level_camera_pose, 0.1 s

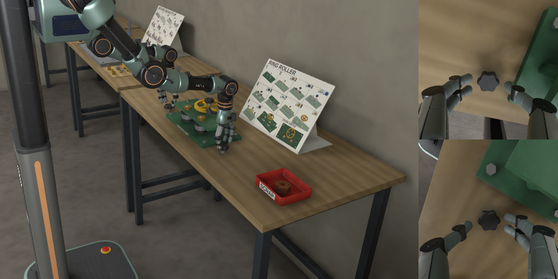R 79 782 1542, 0 100 0, 47 0 88, 56, tips 0 -37 145, 12 36 147, -12 36 147. L -172 782 1953, 0 100 0, 66 0 -75, 55, tips 0 37 145, 12 -35 147, -12 -36 147. Base. Camera 1687, 1 45 89, 100 -3 0
R520696635500600500547500588056t500500500i500500500m500500500 L457696738500600500566500425055t500500500i500500500m500500500 B500500500

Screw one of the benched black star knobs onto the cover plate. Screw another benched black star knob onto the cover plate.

R520699635500600500547500588056t500499500 L457698738500600500566500425056t500501500i500499500
